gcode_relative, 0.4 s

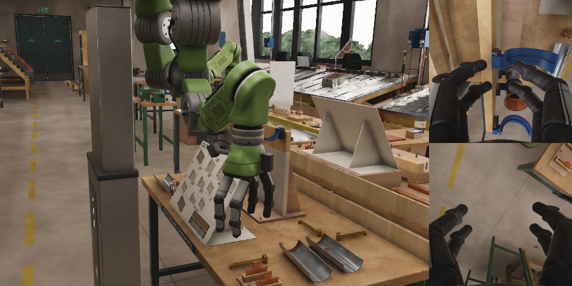R 46 -577 328, 0 0 -100, 85 52 -1, 93, tips 18 -55 147, 18 54 147, -18 55 147, -18 -55 147. L 508 474 381, 6 0 -100, -100 -1 -6, 37, tips 19 25 146, 18 -28 147, -18 -21 146, -18 21 146. Base. Camera -300 -1245 647, 38 90 -22, 92 -38 2

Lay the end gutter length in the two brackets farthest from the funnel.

T1 G91 G1 X63.1 Y51.8 Z-39.8 A0.1 B-0.5 C-10.9 S93.8
T2 G91 G1 X-51.5 Y13.0 Z19.8 A0.1 B0.6 C-3.3 S33.3
T2 M100 (index) 0.0 1.9 0.2
T2 M100 (ring) 0.0 1.0 0.4
